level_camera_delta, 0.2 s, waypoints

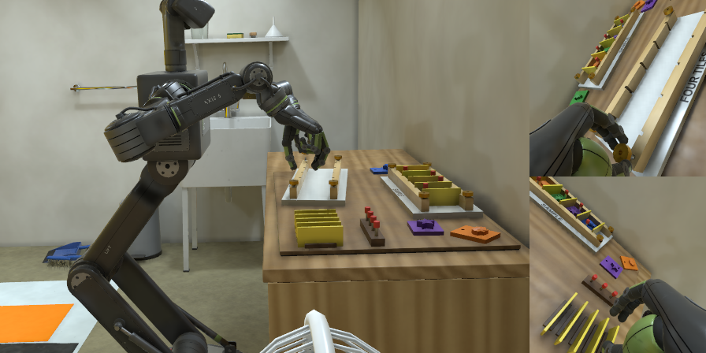R 82 259 1348, 0 100 0, 100 0 7, 32, tips 15 23 125, 24 70 125, 6 71 126, -10 41 66, -22 39 59. L 128 345 2044, 3 100 0, -78 2 62, 18, tips 15 -29 124, 24 -62 125, 6 -63 126, -10 -43 56, -22 -42 50. Base. Camera 445, -1 21 98, 100 3 0

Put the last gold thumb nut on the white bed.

R500500500t500499500i500500500m500500500r500500500l500500500 L499507499500501499485t501487496i498504499m500507498r500501500l501500500 B500500500
